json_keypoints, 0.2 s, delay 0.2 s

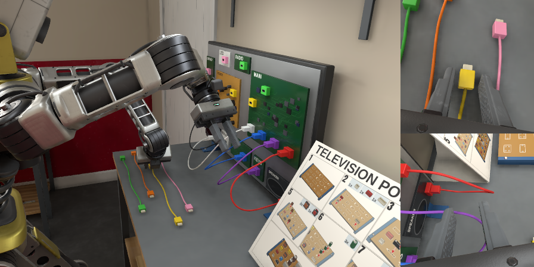R 493 -266 212, 6 -70 -71, -100 -9 0, 30. L 435 106 17, 19 68 -71, 96 -28 0, 30. Base. Camera 21 -874 524, 50 79 -35, 85 -53 1
{"right": {"points": [485.9, -181.4, 297.2, 518.3, -263.4, 212.1, 468.6, -267.9, 212.1]}, "left": {"points": [412.3, 25.0, 102.0, 459.3, 99.4, 16.8, 411.5, 113.3, 17.0]}, "base": [0.0, 0.0, 0.000]}

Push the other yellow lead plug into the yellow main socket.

{"left": {"points": [411.8, 24.4, 104.0, 444.9, 102.9, 18.8, 425.7, 108.5, 18.9]}, "base": [0.1, 0.0, 0.000]}
